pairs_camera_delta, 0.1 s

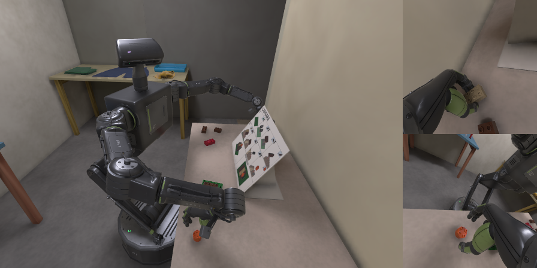R -14 324 667, -3 86 51, -80 -33 50, 62, tips 15 9 125, 24 85 125, 6 85 125, -10 40 66, -21 39 60. L 421 2 1278, -1 85 52, -74 -36 57, 30, tips 15 -23 124, 23 -68 125, 6 -67 126, -10 -40 66, -22 -39 60. Base. Camera 680, 2 -85 -52

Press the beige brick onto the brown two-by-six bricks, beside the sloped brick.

R: position x=+0 y=+0 z=+0 rotation rx=+0.1 ry=+0.0 rz=+0.0 grip=+1 thumb thumb_x=+0 thumb_y=+0 thumb_z=+0 index index_x=+0 index_y=+0 index_z=+0 middle middle_x=+0 middle_y=+0 middle_z=+0 ring ring_x=+0 ring_y=+0 ring_z=+0 little little_x=+0 little_y=+0 little_z=+0 | L: position x=+0 y=+0 z=+0 grip=-15 thumb thumb_x=+0 thumb_y=-1 thumb_z=+0 index index_x=+0 index_y=+3 index_z=+0 middle middle_x=+0 middle_y=+2 middle_z=-1 ring ring_x=+0 ring_y=+0 ring_z=-1 little little_x=+0 little_y=+0 little_z=+0 | base forward=+0 left=+0 turn_left=+0.0
